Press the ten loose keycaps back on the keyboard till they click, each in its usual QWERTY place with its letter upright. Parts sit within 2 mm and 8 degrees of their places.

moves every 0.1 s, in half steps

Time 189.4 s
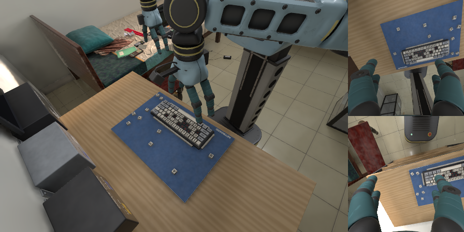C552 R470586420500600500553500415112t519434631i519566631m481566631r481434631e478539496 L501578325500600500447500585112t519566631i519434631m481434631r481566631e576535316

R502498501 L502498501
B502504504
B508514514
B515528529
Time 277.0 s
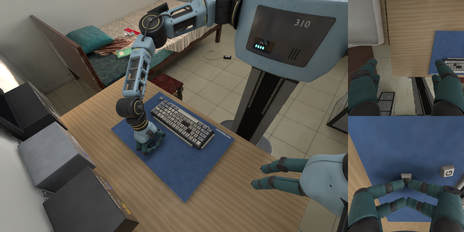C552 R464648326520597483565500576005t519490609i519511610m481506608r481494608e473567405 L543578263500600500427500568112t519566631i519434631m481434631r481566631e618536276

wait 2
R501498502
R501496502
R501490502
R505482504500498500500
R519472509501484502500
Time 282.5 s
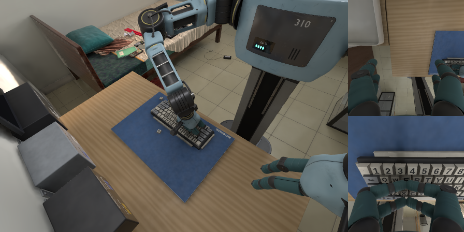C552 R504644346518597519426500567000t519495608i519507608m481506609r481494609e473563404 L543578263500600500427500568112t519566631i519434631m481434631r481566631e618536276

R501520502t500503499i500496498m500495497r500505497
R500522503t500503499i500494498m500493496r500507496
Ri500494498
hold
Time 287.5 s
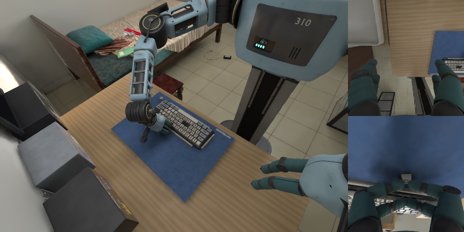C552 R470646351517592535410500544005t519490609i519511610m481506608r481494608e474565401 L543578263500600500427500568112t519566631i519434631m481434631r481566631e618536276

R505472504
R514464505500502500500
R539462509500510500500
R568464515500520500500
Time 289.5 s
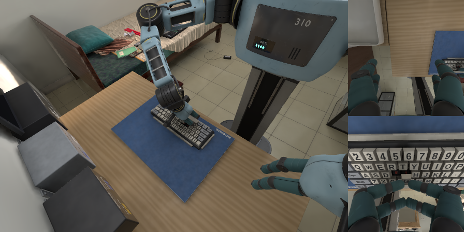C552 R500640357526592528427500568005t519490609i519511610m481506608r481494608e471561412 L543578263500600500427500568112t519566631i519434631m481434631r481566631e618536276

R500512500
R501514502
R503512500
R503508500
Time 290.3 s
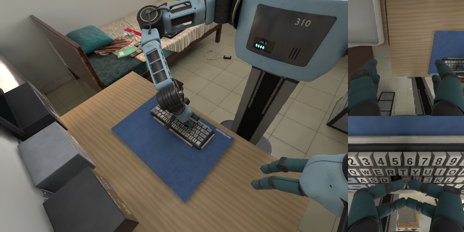C552 R500643357526592529427500568005t519490609i519512610m481506608r481494608e471563411 L543578263500600500427500568112t519566631i519434631m481434631r481566631e618536276

Rt500497500i500503500m500503500r500497500
Rm500502500
Ri500502500m500503500r500497500
Rm500502500
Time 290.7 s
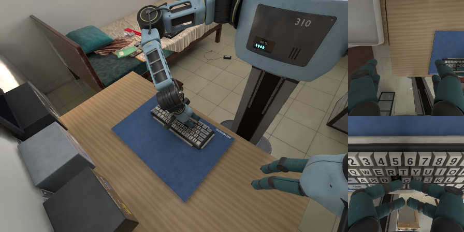C552 R500643357526592529427500568010t519487609i519513609m481509608r481490608e471563411 L543578263500600500427500568112t519566631i519434631m481434631r481566631e618536276

R500496503
R501492504t500505500i500495500m500496501r500504501
R501490504m500496501r500504501
Rt500505500i500495500m500496501r500504501
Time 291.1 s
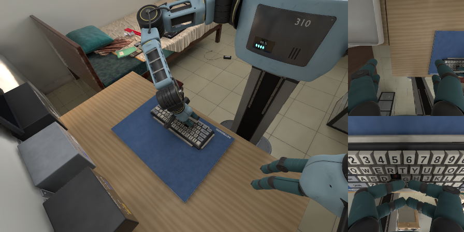C552 R500642357526592529427500568004t519491609i519511609m481508609r481492609e471562411 L543578263500600500427500568112t519566631i519434631m481434631r481566631e618536276

Rt500505500i500495500m500497501r500504501
Rt500502500i500497500m500499500r500501500
Rt500502499i500497498m500497498r500503498
Rt500502498i500497497m500496497r500504497
R501498502i500497498
Rm500496498
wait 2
R501506502
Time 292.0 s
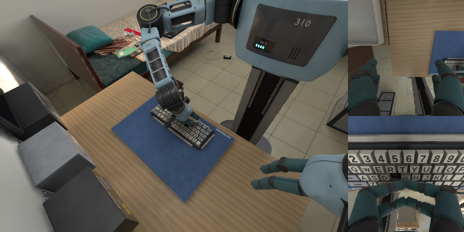C552 R500641357526592529427500568000t519494609i519507609m481506610r481494609e471562411 L543578263500600500427500568112t519566631i519434631m481434631r481566631e618536276

R501512502m500497498r500503498
R501518502t500501499
R501518502r500502498
R501520502t500502498i500496497m500495496r500505496
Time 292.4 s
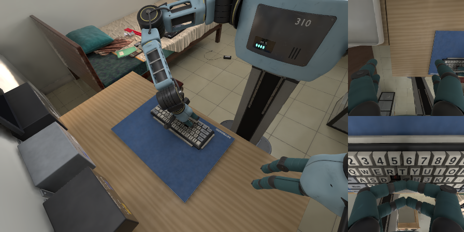C552 R500643357526592528427500568000t519495608i519507608m481506610r481494609e471563411 L544578263500600500427500568112t519566631i519434631m481434631r481566631e618536276

R501522502t500503498i500495497m500494495r500507495
Rt500503499
Ri500495499m500493495
Rm500493496
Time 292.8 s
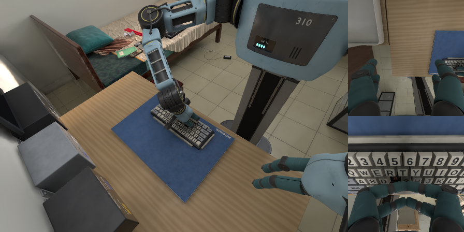C552 R500644357525593528427500568000t519495606i519507605m481505609r481494609e471563411 L544578263500600500427500568112t519566631i519434631m481434631r481566631e618536276

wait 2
R498506501
R500496503
R498482504t500500502i500498501m500497497r500503497
R494472509500498497500t500494502i500504502m500504499r500496499
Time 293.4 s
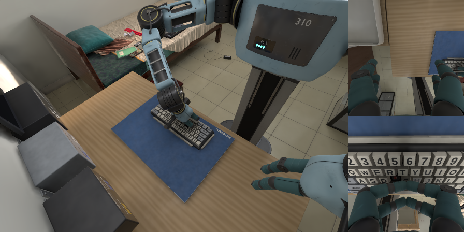C552 R500643357525593528427500568000t519495607i519506607m481505609r481494609e471563411 L543578263500600500427500568112t519566631i519434631m481434631r481566631e618536276

R482470533499492498500t500491502i500508502m500509500r500491500
R466476559497486502500t500492501i500508501m500509500
R448486589495480504500
R432496608495476506500e500482603
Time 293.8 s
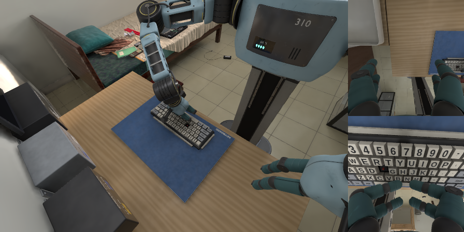C552 R495639365523593528422500563012t519486609i519514609m481514609r481486609e470560420 L544578263500600500427500568112t519566631i519434631m481434631r481566631e618536276

R423500619492472506500
R421502623492470506500
R421504623492470506500
R423508619493470507500
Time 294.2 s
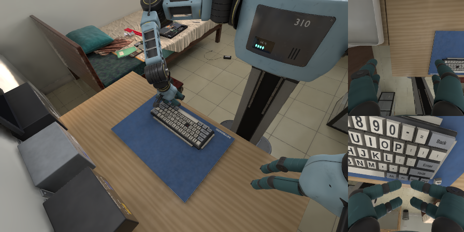C552 R481639384516595526413501550014t519485609i519515609m481515609r481485609e473559442 L543578263500600500427500568112t519566631i519434631m481434631r481566631e618536276

R432516608495474506500
R442522591496478505500
R460524564497484502500
R476522539
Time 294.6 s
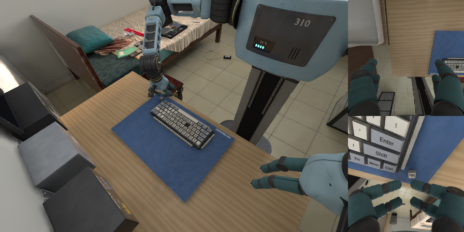C552 R471642400511596524408501538014t519485609i519515609m481515609r481485609e479560456 L543578263500600500427500568112t519566631i519434631m481434631r481566631e618536276

R488514518
R497506507501498502500
hold
hold
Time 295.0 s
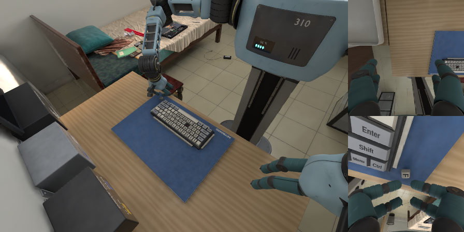C552 R469644402510597524407500536014t519485609i519515609m481515609r481485609e480560457 L543578263500600500427500568112t519566631i519434631m481434631r481566631e618536276

hold
hold
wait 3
R503510500t500501499i500498499m500498499r500502499
R503518500t500503498i500496497m500496497r500504497
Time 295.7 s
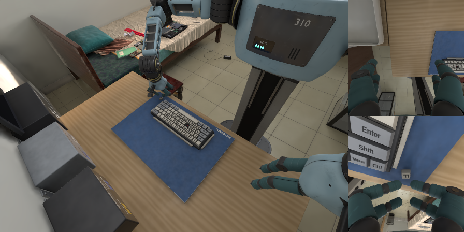C552 R470645402510597524407500536012t519486609i519514609m481514609r481486609e480560457 L543578263500600500427500568112t519566631i519434631m481434631r481566631e618536276

R503522500t500501499i500499499m500499499r500501499
R502518499t500502499i500497498m500497498r500503498
Rt500500502i500500502m500500502r500499502
hold
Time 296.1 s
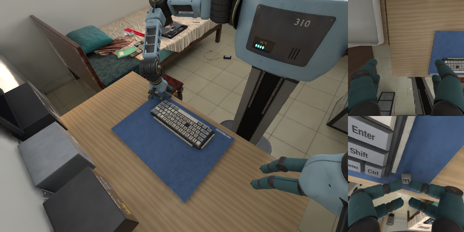C552 R470648402510596525407500536008t519488608i519512607m481512607r481488607e479561456 L543578263500600500427500568112t519566631i519434631m481434631r481566631e618536276

Rt500499501i500501502m500501502
Rt500505500i500496501m500496501r500504501
Ri500495500m500495500r500505500
Rt500505500i500495500m500495500r500505500
R501500502t500500499i500499500m500495500r500505500
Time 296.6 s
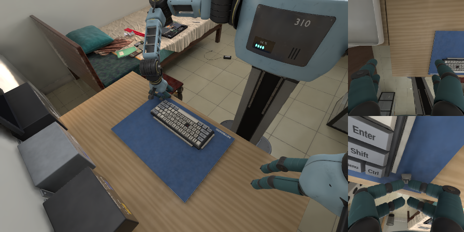C552 R470648402509597524407500536005t519490610i519511610m481509609r481491609e479561456 L543578263500600500427500568112t519566631i519434631m481434631r481566631e618536276

Rt500502499i500498499m500499500r500501500
Rt500503498i500496497m500498498r500502498
Rt500505497i500494496m500496496r500504496
Rt500506496i500493495m500495496r500505496
Rm500496497
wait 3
R503496500
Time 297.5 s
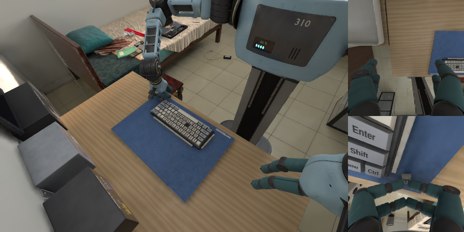C552 R470648402509597524407500536005t519490610i519511610m481506608r481494608e479561456 L543578263500600500427500568112t519566631i519434631m481434631r481566631e618536276

R503490500
R503484500
R503472498500498500500
R507464490500492500500
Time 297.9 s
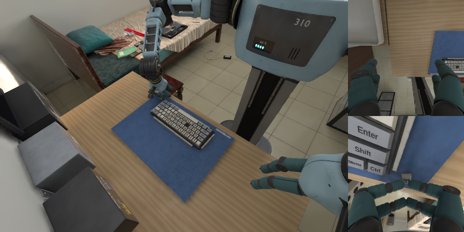C552 R470646402509597524407500536005t519490610i519511610m481506608r481494608e480561457 L543578263500600500427500568112t519566631i519434631m481434631r481566631e618536276

R521460468500476500500
R535464443500458500500e473488453
R550474415500438500500
R558484396500424500500
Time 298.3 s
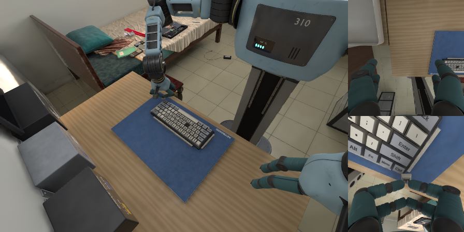C552 R473641396506597525402500521005t519490610i519511610m481506608r481494608e477559451 L543578263500600500427500568112t519566631i519434631m481434631r481566631e618536276

R565494384500416500500
R568498379500414500500
R569500377500414500500e477494354
R567500378497414500500e490494357
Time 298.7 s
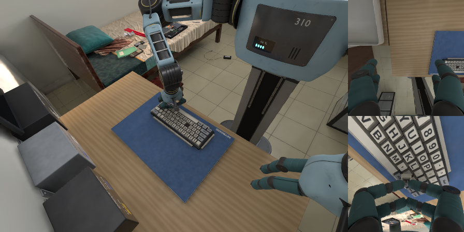C552 R484639374491596526405500468005t519490610i519511610m481506608r481494608e471558429 L543578263500600500427500568112t519566631i519434631m481434631r481566631e618536276

R563502386497422500500
R556502400497430500500
R542504425499448498500
R528504450499466498500
